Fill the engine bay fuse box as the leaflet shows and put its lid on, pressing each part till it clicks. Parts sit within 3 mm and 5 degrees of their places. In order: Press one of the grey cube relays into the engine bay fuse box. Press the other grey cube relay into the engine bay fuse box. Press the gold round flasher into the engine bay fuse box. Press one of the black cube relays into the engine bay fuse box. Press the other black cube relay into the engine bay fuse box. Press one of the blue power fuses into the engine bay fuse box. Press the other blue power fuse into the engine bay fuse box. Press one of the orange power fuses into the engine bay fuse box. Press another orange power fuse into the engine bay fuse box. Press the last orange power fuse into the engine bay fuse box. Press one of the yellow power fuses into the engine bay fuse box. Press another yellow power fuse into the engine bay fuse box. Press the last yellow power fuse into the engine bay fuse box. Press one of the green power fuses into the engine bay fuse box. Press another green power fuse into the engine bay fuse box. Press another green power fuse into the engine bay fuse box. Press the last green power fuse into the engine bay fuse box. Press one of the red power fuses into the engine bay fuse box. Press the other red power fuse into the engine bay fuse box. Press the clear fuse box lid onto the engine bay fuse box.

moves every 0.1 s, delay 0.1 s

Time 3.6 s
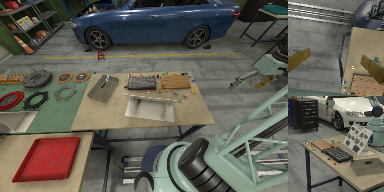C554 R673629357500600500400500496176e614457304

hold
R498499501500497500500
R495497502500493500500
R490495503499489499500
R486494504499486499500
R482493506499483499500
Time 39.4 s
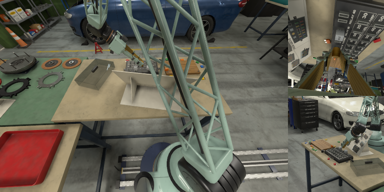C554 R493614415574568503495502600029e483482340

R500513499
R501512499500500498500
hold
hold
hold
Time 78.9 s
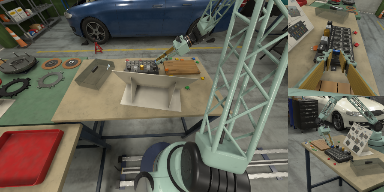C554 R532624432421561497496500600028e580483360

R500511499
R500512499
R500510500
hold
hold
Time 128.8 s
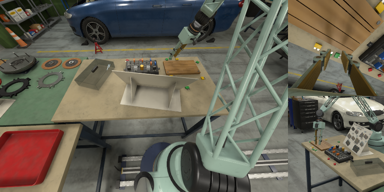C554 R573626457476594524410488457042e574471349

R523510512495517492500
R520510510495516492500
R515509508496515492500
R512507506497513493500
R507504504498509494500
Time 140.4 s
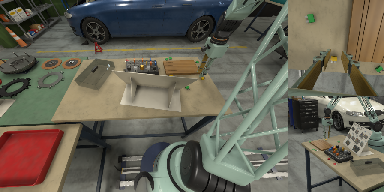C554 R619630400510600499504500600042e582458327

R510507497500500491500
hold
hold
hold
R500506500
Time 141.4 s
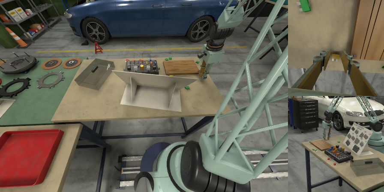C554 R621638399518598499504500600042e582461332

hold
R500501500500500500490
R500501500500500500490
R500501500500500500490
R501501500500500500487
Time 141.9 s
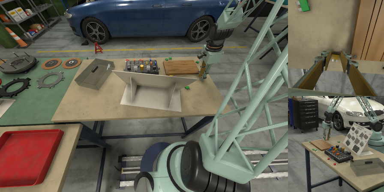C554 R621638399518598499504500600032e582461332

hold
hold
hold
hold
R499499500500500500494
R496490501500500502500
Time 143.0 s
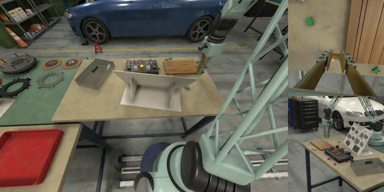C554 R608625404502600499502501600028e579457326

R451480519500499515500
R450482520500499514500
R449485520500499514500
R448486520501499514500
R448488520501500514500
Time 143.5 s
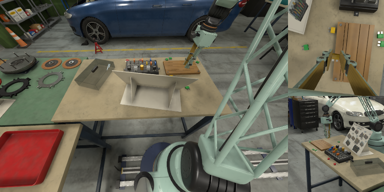C554 R581616414482598498500502600028e573457328

R448488519501500513500
R448490520500499513500
R448491520501499513500
R447494521501500513500
R447494519501500513500
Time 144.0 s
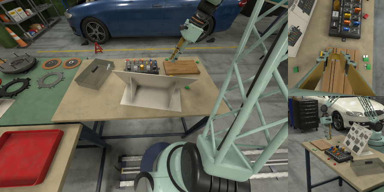C554 R554611425464593498499502600028e568460335

R447496520501500514500
R447498520501500514500
R448500520501500515500
R447501520501500515500
R448506520501499516500
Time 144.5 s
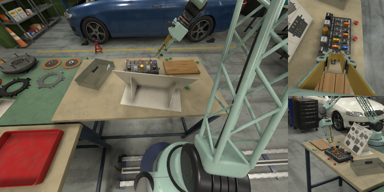C554 R526610435446584497497502600028e562467345

R450509519501499517500
R457513517501500518500
R467515513501501517500
R481517508501501512500
R493515503
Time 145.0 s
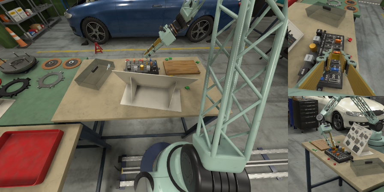C554 R506617443427569496495501600028e561479359

R499509501
hold
R500501500
hold
R500501500
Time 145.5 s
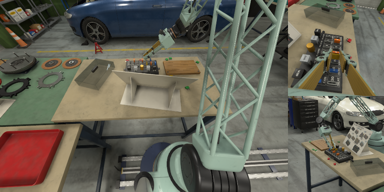C554 R506619443426567497496500600028e562480361

R500503500
R500506500
R500507500
R501506500
R503503500
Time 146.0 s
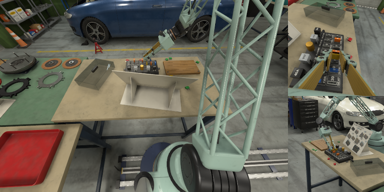C554 R506622443426567497496500600028e562482362

R505501500
R507500500
R509499500
R510499500
R510500500500500498490
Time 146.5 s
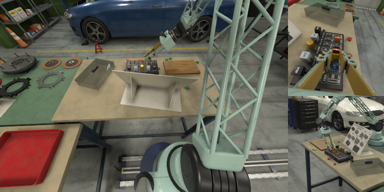C554 R509622443425566497496500600029e564482362

R507501501
R504502501
R502504501
R501507500
R500510500
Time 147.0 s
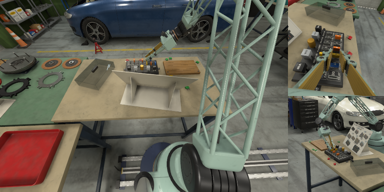C554 R510622443425567497495500600028e565483363

R500513500
R499512500
hold
hold
hold
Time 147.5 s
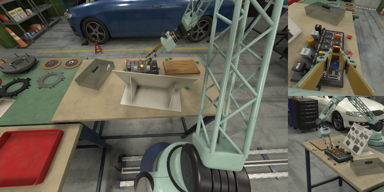C554 R510624443425566497496500600028e565483364

hold
R499504500
R499499500
R499498500
hold
hold
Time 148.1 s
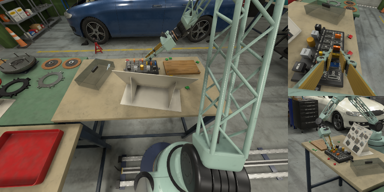C554 R510623443427568497496500600028e564482363

R500499500500500501510
R500498500500500501507
hold
hold
R501499500
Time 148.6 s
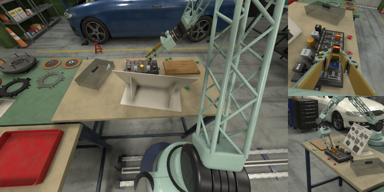C554 R510623443426567497495500600035e564482363

R501491500500499500500
R502482499500497500500
R505482496501492499500
R508488493501486499507
R512493490501482499500
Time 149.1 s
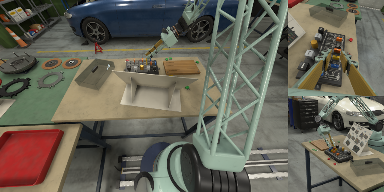C554 R512616441428568490485498599035e564481361

R516495488501481499500
R519497485501481498500
R521499484501481498500
R523501482500480498500
R525502481500480498500
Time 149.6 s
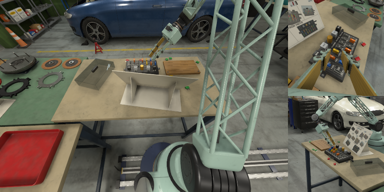C554 R523614434437571469453496588042e565484364

R525504480500480498500
R527505479500480498500
R527507480500480498500
R528508479501480498500
R527510478501480497500
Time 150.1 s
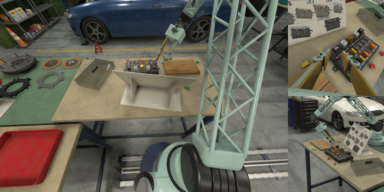C554 R537617423452574453426495567042e566487366

R527511479500480497500
R526512480500479497500
R526513481501479497500
R523514481501480497500
R522515483501480496500
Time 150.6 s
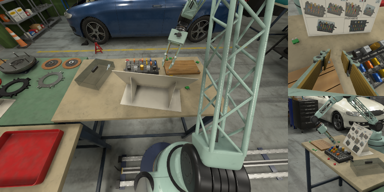C554 R550623413472576442408496538042e564487367

R520515485501480496500
R517514487501480496500
R514514490501482497500
R510513493501484497500
R506510495501488498500
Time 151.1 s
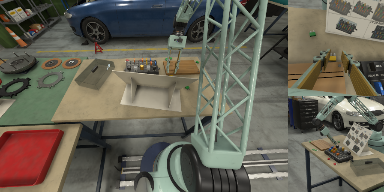C554 R559630406494578438400498508042e559488368

R502507498501492498500
R502503499
hold
hold
hold
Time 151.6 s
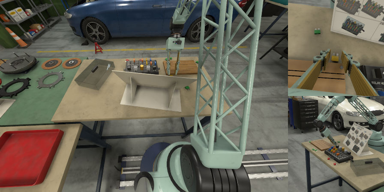C554 R560631406499579438400500501042e557488368

R500506499
R500512499500499500500
R500514500
R500511500
R500507500
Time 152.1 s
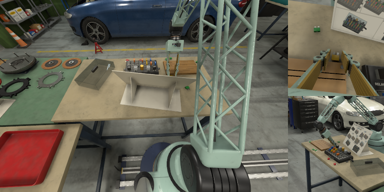C554 R560636405500579438400500500042e556490371

R500505500
hold
hold
R500501500501500500490
R500501500501500500490
R500501500500500500490
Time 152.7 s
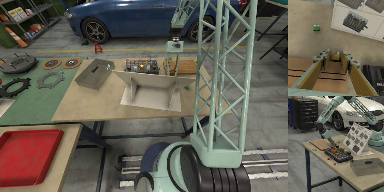C554 R560637405500579439400500500041e556490370

R500501501500500500490
R500501501500500500490
hold
R500501500
hold
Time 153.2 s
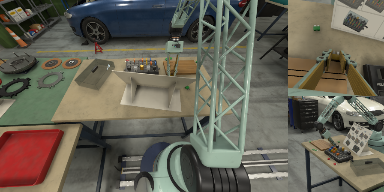C554 R560637406500579438400500500028e556491371

R499496500501499501500
R498486500502497502500
R494476502503494503500
R489472504506490505500
R484471505507487507500
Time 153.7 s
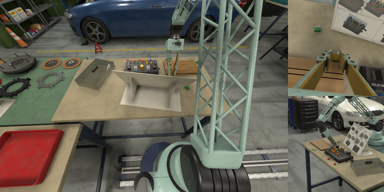C554 R558631406501581442400496494028e554484364

R480470505507485508500
R477471507507485509500
R474473508507486509500
R472475508508486509500
R469477509508485509500
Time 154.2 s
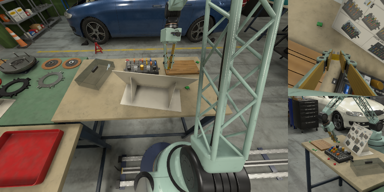C554 R546616410503589454407485465028e547471351

R467479510508485509500
R466481511508486509500
R465483511508486509500
R464486511508486510500
R463489511508486510500
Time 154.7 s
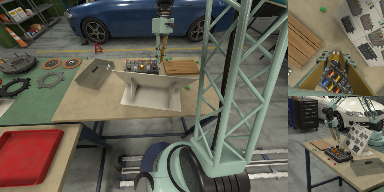C554 R528605415500595468424480439028e540464341

R463492511509486510500
R463495511509485510500
R463497511509485510500
R464500511509486510500
R465504511509486510500
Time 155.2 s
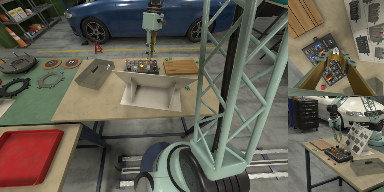C554 R508602421493598481448480417028e534461336

R467507510509485510500
R469510509509485510500
R471512509508486511500
R472515508508486511500
R476518508509486510500
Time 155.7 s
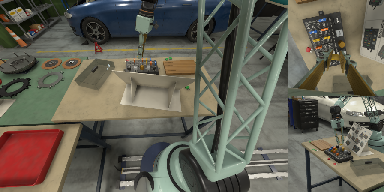C554 R491607426481598491476486404028e531462336

R479521506509486510500
R483522505509487509500
R487521505507488509500
R492519503505491507500
R497518502503496504500
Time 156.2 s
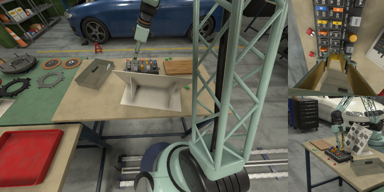C554 R481617429468595498502498400028e530465341

R500513500
R501506500
hold
hold
hold
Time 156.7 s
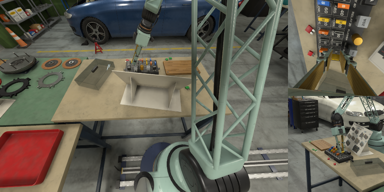C554 R481621429465594499503500400028e530466342

R500504500
R500507500
R500508500
R501506500
R503503500
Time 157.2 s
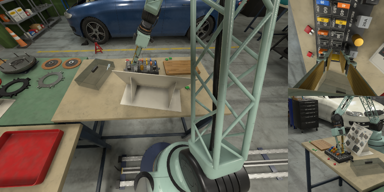C554 R481624429466594499503500400028e530467344

R505502500
R507501500
R509501500
R509501500
R509502500500500498490
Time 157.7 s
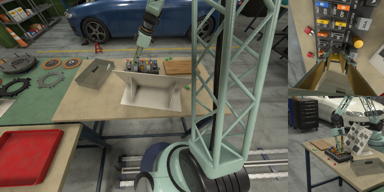C554 R483624429464593499503500400029e532467344

R507503501
R504504501
R503506501
R502508500
R501511500
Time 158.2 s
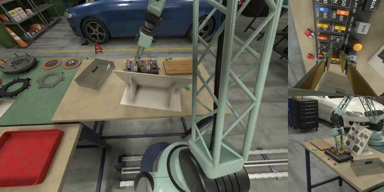C554 R485625430464593499504500400028e532467344

R500513500
R500512500
R501508500500500498500
hold
hold
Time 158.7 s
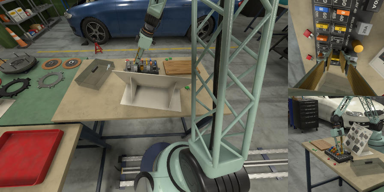C554 R484626430464593499504500400028e532468345

R500503500
R500499500
R500498500
hold
hold
R501499500500500501510
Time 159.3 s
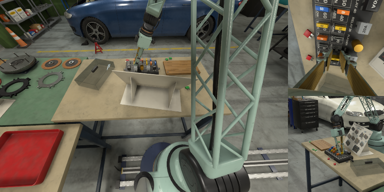C554 R484626430466594499504500400028e531468344

R501498500500500500507
hold
hold
R501496500
R502485500501499499500
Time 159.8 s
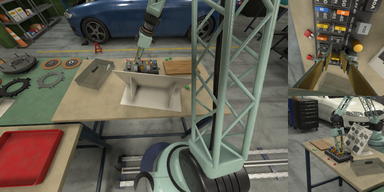C554 R485626430466594499504500400035e532467344

R507479501504498497500
R514482502508496493500
R523487504511494490507
R531488506513493488500
R540488507513493487500
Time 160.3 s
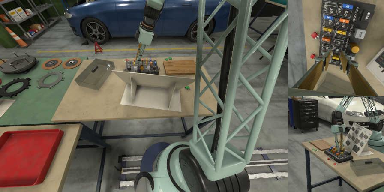C554 R492617431475596509512512401035e533459333

R546489508512493486500
R551492509511494485500
R554494509510495485500
R555496509508496485500
R555498509507497486500
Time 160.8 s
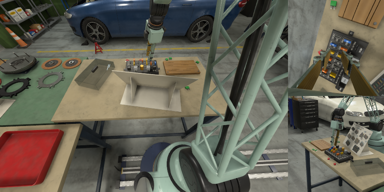C554 R518612435494596526528527408042e539454324

R555499509506497486500
R555500508505497486500
R555501510505497486500
R556502509504497487500
R555503509503497487500
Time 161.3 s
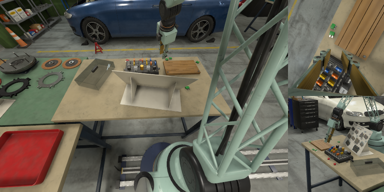C554 R547612440512593535540528413042e546453324

R555504509503498487500
R555505509503498488500
R555505509502498488500
R554506509502497488500
R554507509502497488500
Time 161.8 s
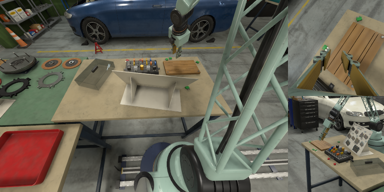C554 R575614444526588540550523416042e553456329

R555508509501497489500
R554509509500496490500
R553511509500496490500
R554513509500495490500
R553514509500494490500
